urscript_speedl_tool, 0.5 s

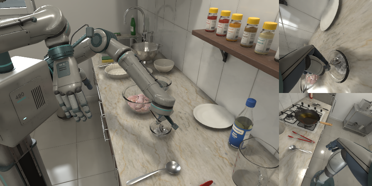R -150 318 477, 25 92 29, 11 27 -96, 93, tips 15 -10 122, 21 103 119, 4 105 123, -13 105 119, -28 101 98. L 88 580 696, -37 89 27, -65 -4 -76, 0, tips 16 -41 123, 17 -57 121, 7 -34 71, -8 -29 64, -17 -31 57. Camera 1545, 0 52 85, 100 0 0

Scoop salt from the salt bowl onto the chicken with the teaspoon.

speedl(in_tool([0.000, 0.000, 0.000, 0.00, 0.00, 0.00]), a=5) # right
rq_move(0) # right
set_thumb([0.000, 0.000, 0.000]) # right
set_index([0.000, 0.000, 0.000]) # right
set_middle([0.000, 0.000, 0.000]) # right
set_ring([0.000, 0.000, 0.000]) # right
set_little([0.000, 0.000, 0.000]) # right
speedl(in_tool([0.004, -0.001, -0.005, -0.01, 0.62, 0.03]), a=5) # left
rq_move(255) # left
set_thumb([0.000, 0.000, 0.000]) # left
set_index([0.000, 0.000, 0.000]) # left
set_middle([0.000, 0.000, 0.000]) # left
set_ring([0.000, 0.000, 0.000]) # left
set_little([0.000, 0.000, 0.000]) # left
